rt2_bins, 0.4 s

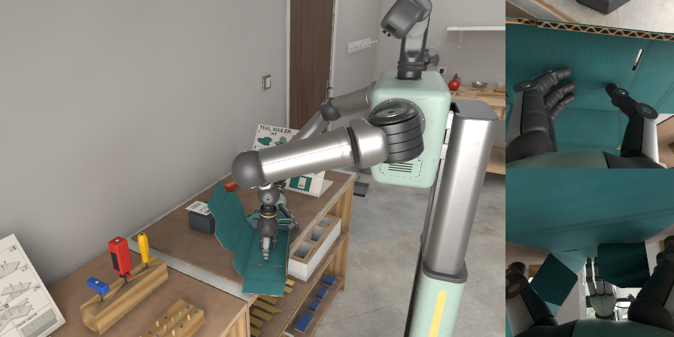R 484 -104 848, -9 75 -66, -99 -10 2, 126, tips 0 -102 125, 23 102 129, 0 101 130, -23 103 128. L 449 49 849, 4 0 -100, -23 97 -1, 47, tips 0 35 144, 23 -36 145, 0 -30 146, -23 -30 146. Base. Camera 86 1073 1654, 34 -85 -40, -93 -36 -3

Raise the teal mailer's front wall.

0 127 138 126 130 135 158 0 128 128 128 128 128 128 128 128 128 128 128 128 128 128 128 128 128 128 191 128 128 128 128 128 128 128 128 128 128 128 128 128 128 128
